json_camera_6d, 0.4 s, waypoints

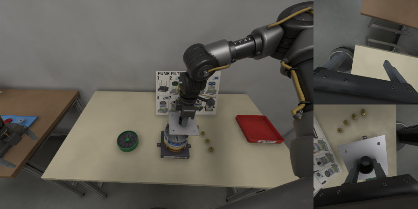R 121 72 572, 0 72 69, -3 69 -72, 39. L -563 195 528, 0 72 70, 5 -69 72, 110. Base. Camera 1519, 0 -72 -69
{"right": {"position": [0.121, 0.072, 0.572], "rotation": [1.000, 0.020, -0.022, -0.030, 0.692, -0.721], "gripper": 0.039}, "left": {"position": [-0.563, 0.195, 0.528], "rotation": [-0.999, -0.035, 0.032, 0.047, -0.694, 0.718], "gripper": 0.110}, "base": [0.000, 0.000, 0.000]}

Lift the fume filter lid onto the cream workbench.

{"right": {"position": [0.269, 0.030, 0.614], "rotation": [0.999, 0.030, -0.026, -0.039, 0.696, -0.717], "gripper": 0.029}, "left": {"position": [-0.562, 0.195, 0.528], "rotation": [-0.999, -0.036, 0.031, 0.047, -0.694, 0.718], "gripper": 0.110}, "base": [0.000, 0.000, 0.000]}
